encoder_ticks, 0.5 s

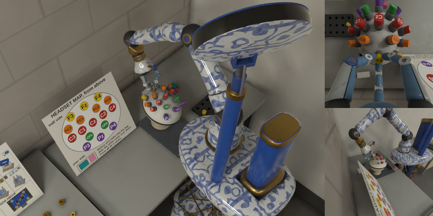R joints 9 46 29 82 -17 85 -45, 481 71 982, -45 -7 -89, 32 92 -23, 16, tips 0 -15 146, 14 8 146, -14 8 146. Torso joints 576. Base. Camera -493 748 2331, 49 -37 -79, -61 -79 -1
2152,2569,2382,2983,1857,3010,1536,16,0,-15,146,14,8,146,-14,8,146,576,0,0,2048

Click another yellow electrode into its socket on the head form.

2148,2565,2380,2955,1860,3037,1540,23,0,-19,145,17,10,145,-17,9,146,576,0,0,2048
